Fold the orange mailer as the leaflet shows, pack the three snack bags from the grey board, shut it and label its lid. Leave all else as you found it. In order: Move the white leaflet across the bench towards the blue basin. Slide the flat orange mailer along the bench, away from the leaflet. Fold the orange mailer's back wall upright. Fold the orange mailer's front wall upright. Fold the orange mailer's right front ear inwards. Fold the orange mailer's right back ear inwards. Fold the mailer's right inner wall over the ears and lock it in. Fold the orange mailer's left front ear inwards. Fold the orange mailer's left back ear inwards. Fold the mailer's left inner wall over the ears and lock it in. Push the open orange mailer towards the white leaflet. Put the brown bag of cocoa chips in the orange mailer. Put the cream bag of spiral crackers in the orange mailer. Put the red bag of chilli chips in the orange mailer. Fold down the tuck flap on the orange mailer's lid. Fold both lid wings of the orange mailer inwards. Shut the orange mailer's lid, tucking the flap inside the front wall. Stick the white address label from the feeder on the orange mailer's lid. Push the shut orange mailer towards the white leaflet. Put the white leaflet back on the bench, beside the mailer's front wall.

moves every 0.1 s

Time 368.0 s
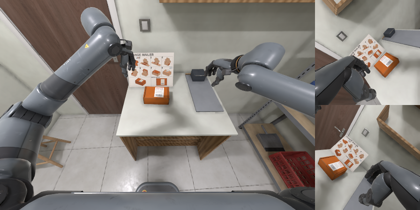C550 R567582360496598521483479596048t517514624i526579625m506579625r485579621e627551254 L467575367498600494476494403048t517485623i526421624m506421624r485421621e402571295 E500550

B514500492
B526500486
L501502505499500500500 B538499480
B548499475
R502502504 B555499471
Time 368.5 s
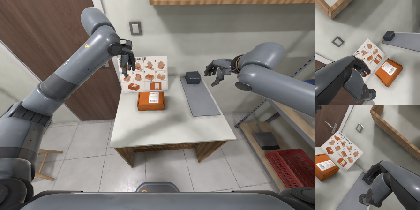C550 R567582360496598521483479596048t517514624i526579625m506579625r485579621e627552252 L467575367498600494476494403048t517485623i526421624m506421624r485421621e402571291 E500550

R502501502 L502501502 B560498470
B563498467
B564498467
B561498470
B556498471
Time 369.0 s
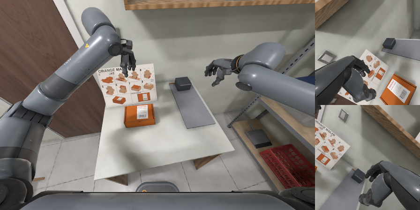C550 R568582360496598520483479596048t517514624i526579625m506579625r485579621e627551251 L467575366498600493476493403048t517485623i526421624m506421624r485421621e401571290 E500550

B548499476
B539499481
R499497495 L498497495 B529499486
B517500491
hold
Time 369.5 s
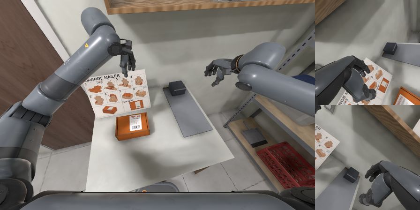C550 R567582360496598520483479596048t517514624i526579625m506579625r485579621e627551252 L467575366498600493476493403048t517485623i526421624m506421624r485421621e402571294 E500550

hold
hold
L500499498
hold
hold
